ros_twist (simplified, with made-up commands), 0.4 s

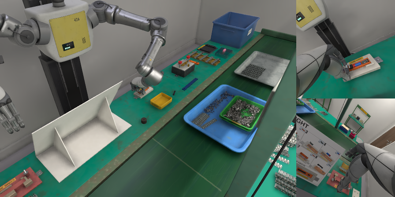R 493 -502 1049, 0 0 -100, 100 0 0, 104, tips 9 -10 133, 25 112 135, 7 113 135, -11 113 131. L 486 151 790, -15 14 -98, 98 11 -13, 1, tips 18 -38 122, 19 -64 124, 7 -47 73, -11 -45 65. Base. Camera 1193 -588 1552, -51 59 -62, 76 65 0

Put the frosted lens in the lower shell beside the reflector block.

right_twist: {linear: {x: 0.000, y: 0.000, z: 0.000}, angular: {x: 0.00, y: 0.00, z: 0.00}}
right_gripper: {position: 0.104}
right_thumb: {thumb_x: 0.000, thumb_y: 0.000, thumb_z: 0.000}
right_index: {index_x: 0.000, index_y: 0.000, index_z: 0.000}
right_middle: {middle_x: 0.000, middle_y: 0.000, middle_z: 0.000}
right_ring: {ring_x: 0.000, ring_y: 0.000, ring_z: 0.000}
left_twist: {linear: {x: 0.001, y: 0.004, z: -0.002}, angular: {x: 0.01, y: 0.01, z: 0.17}}
left_gripper: {position: 0.000}
left_thumb: {thumb_x: 0.000, thumb_y: 0.000, thumb_z: 0.000}
left_index: {index_x: 0.000, index_y: 0.000, index_z: 0.000}
left_middle: {middle_x: 0.000, middle_y: 0.000, middle_z: 0.000}
left_ring: {ring_x: 0.000, ring_y: 0.000, ring_z: 0.000}
cmd_vel: {linear: {x: 0.000, y: 0.000}, angular: {z: 0.000}}
